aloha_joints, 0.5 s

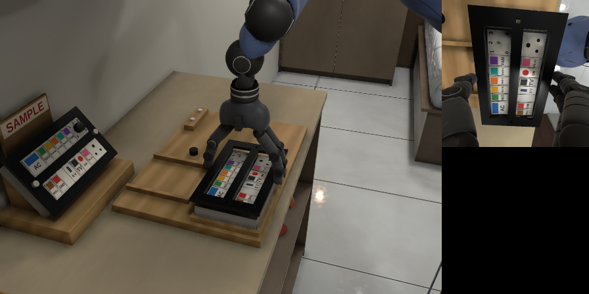R joints 125 16 -115 106 -67 29 8, 695 25 98, -2 0 -100, -99 16 2, 150, tips 0 -89 176, 15 84 179, -15 83 178. Torso joints 466. Base. Camera 587 876 697, 16 -83 -54, -98 -18 -1
[2.187, 0.283, -2.002, 1.856, -1.177, 0.510, 0.135, 0.98, 0.000, -0.089, 0.176, 0.015, 0.084, 0.179, -0.015, 0.083, 0.178, 0.466, 0.000, 0.000, 0.000]

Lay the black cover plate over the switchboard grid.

[2.180, 0.283, -2.001, 1.862, -1.174, 0.501, 0.140, 0.89, 0.000, -0.071, 0.181, 0.015, 0.071, 0.182, -0.015, 0.070, 0.181, 0.466, 0.000, 0.000, 0.000]
